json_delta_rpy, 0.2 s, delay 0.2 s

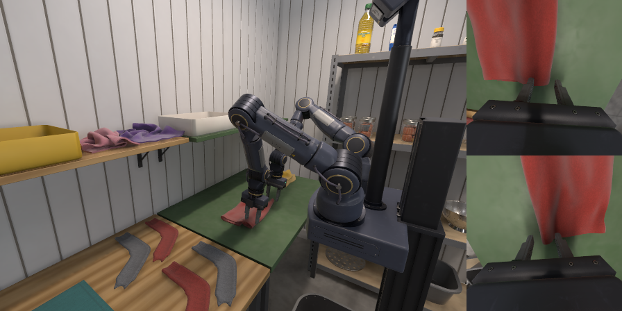R 417 -105 55, 9 0 -100, 100 0 9, 44. L 403 131 49, 10 1 -100, -100 -1 -10, 42. Base. Camera -37 904 585, 56 -79 -27, -82 -58 1

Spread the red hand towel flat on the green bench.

{"right": {"position": {"x": 0.6, "y": -0.2, "z": -10.2}, "rotation": {"roll": 0.3, "pitch": -1.0, "yaw": 0.0}}, "left": {"position": {"x": 0.0, "y": 0.3, "z": -9.4}, "rotation": {"roll": 0.0, "pitch": -0.5, "yaw": 0.0}}}
